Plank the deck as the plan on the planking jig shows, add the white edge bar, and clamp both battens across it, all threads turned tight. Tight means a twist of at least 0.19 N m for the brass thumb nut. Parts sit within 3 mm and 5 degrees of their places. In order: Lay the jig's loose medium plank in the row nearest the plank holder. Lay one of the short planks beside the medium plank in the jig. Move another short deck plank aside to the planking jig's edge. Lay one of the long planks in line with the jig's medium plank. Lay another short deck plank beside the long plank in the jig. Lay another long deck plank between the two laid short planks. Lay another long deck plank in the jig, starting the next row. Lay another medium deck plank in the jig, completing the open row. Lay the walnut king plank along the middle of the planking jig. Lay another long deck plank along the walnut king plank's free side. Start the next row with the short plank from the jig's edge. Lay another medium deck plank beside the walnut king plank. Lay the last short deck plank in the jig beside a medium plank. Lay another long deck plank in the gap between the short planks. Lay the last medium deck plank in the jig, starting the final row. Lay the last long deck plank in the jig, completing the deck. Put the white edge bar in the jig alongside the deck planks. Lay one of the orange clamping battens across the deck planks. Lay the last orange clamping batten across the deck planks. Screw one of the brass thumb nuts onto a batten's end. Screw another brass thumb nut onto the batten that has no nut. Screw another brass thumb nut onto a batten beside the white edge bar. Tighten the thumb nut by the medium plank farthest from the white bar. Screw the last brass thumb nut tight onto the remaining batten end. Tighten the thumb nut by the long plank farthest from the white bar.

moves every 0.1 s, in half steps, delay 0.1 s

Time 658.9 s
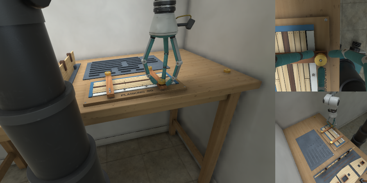C529 R517551360500600500486500401035t500476699i520512700m479512700e584464304

R498498500500362502500
R498498498500364500500
R498498498500364500500
R498498498500364500500
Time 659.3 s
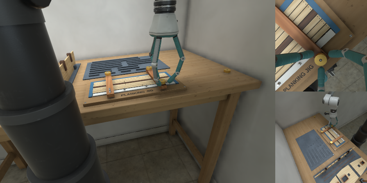C529 R517551360500600500564500423035t500476699i520512700m479512700e587458309

R498498498500362500500
R498498498500362500500
R498498498500362500500
R496498499498364500500
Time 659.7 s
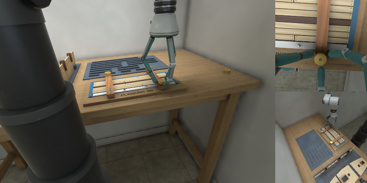C529 R517551360500600500600500497035t500476699i520512700m479512700e589454313

R496498499500364500500
R498498500500364500500
R498496498500362500500
R498496498500362500500
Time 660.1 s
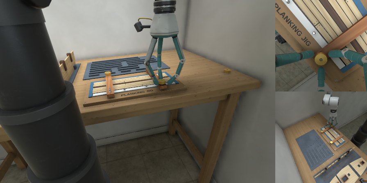C529 R517551360500600500570500572035t500476699i520512700m479512700e590452317

R496498497500362500500
R498498500500364500500
R498498498500364500500
R498498500500370500500
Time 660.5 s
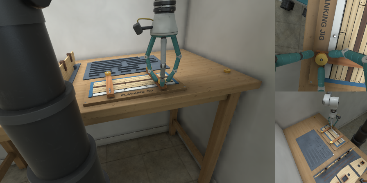C529 R517551360500600500494500600035t500476699i520512700m479512700e590449319

R498498498500408500500
hold
hold
R496498497
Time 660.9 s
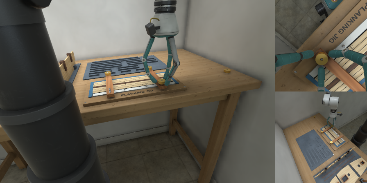C529 R517551360500600500455500589035t500476699i520512700m479512700e591448320

hold
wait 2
Rt500504500i496497500m504497500
hold
Rt500504500i496497500m504497500
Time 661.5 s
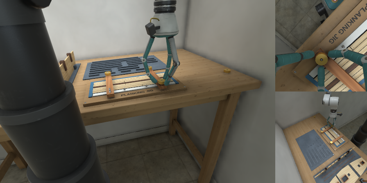C529 R517551360500600500455500589028t500480699i517510700m482510699e591448321

Rt500504500i495497500m504498500
Rt500504501m504498500
Rt500504501i500500499m505498500
Rt500501499i496497498m503498499
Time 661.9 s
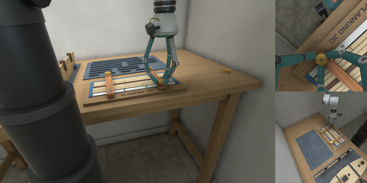C529 R517551360500600500455500589023t500483700i516510700m485509700e591448321

Rt500506497i489493496m509495496
Rt500508496i486492495m511493495
Ri487493496
R498498498500524498500t500507498
R498498498500568498500i488492496
R498498498500608500500
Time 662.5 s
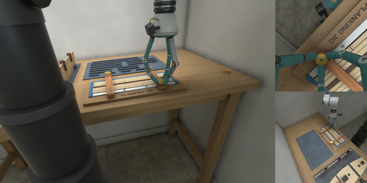C529 R517551360500600500462500593020t500484699i515509699m486509699e590449320

R498498498500630500500
R498498498500636500500
R498498498500638500500
R498498498500638500500i487495496m509493497
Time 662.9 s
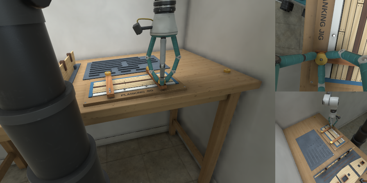C529 R517551360500600500537500593020t500483699i515508699m487509699e590451318

R498498498500638500500
R498498498500638500500
R498496498500638500500
R498496498500638498500
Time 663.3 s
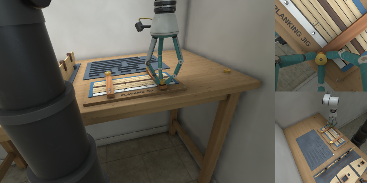C529 R517551360499600499594501534020t500483699i515508699m486508699e589453315

R498498498500638498500e496516473
R498498500500638498500
R498498498500638500500
R498498498500638500500
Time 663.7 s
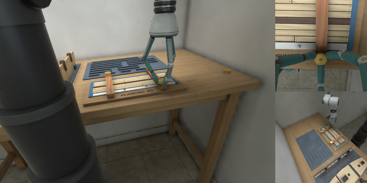C529 R517551360500600499588500453020t500483699i514508699m486508699e588457311

R498498500500638500500t500509497i489495496m509493496
R498496500500638498500
R498496498500638498500
R498496498500638498500i490494497m511493496
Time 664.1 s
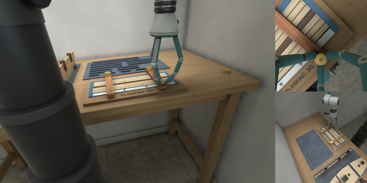C529 R517551360499600500524500403020t500483699i514509699m485507699e586461306

R498498498500638500500
R498498498500638500500e476534454
R498496498500638498500
R498496498500638498500
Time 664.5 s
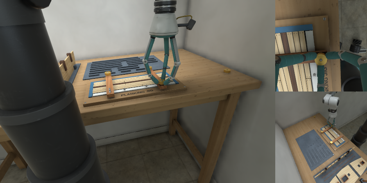C529 R517551360499600500443499418020t500484699i514509700m485508699e581468299

R498496498500638498500t500508498i491493497
R498498498500638498500
R498498498500638498500
R498496498500638500500i489492495m512492495
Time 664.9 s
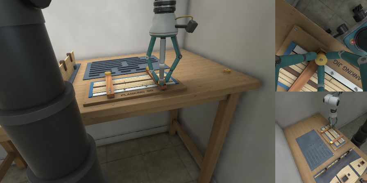C529 R517551360500600500401500487020t500484699i514509700m486508699e572478290

R498496498500638500500i490493496m511492496
R500498498500614498500
R499498496500568498500
R499496496500528498500t500509497i488492495m512491495
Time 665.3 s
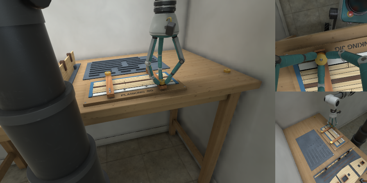C529 R517551360500600500420500559020t500484699i515508700m486508699e560487282

Rt500510497i486491495m513489495
Rt500511496i485490494m515488493
hold
R498496498t500505498i492494497m508494497
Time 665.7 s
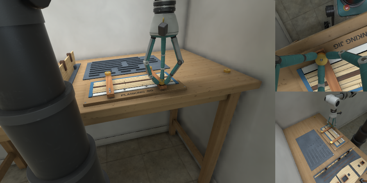C529 R517551360500600500424500565020t500485698i514509700m486509699e559487281

Rt500499500i500499500m500500501
Rt500499500i501500500m499500500
Rt500498500i501500500m499500500
Rt500498500i502501500m499500499
Rt500497500i502501499m498501499
Rt500495500i505502499m495502499
Rt500496501i504501500m496502500
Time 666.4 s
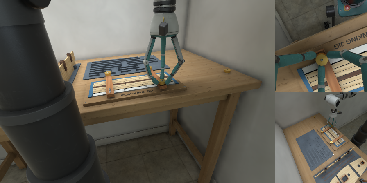C529 R517551360500600500424500565028t500480699i517511699m483511699e559487282

Rt500497501
hold
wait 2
R498498500500474500500
R498498500500428500500
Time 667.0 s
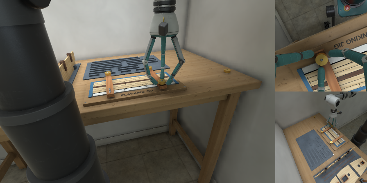C529 R517551360500600500423500564035t500477700i521512700m479512699e560487282

R498498500500388500500
R500498500500368500500
R498498500500362500500
R498498498500360500500
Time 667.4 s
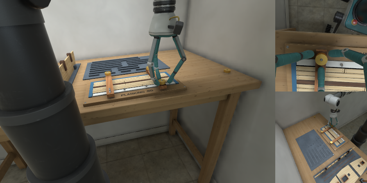C529 R517551360500600501400500504035t500477700i521512700m479512699e573477291

R498498498500360500500
R498498498500360500500
R498498500498360500500
R496498497498360502500
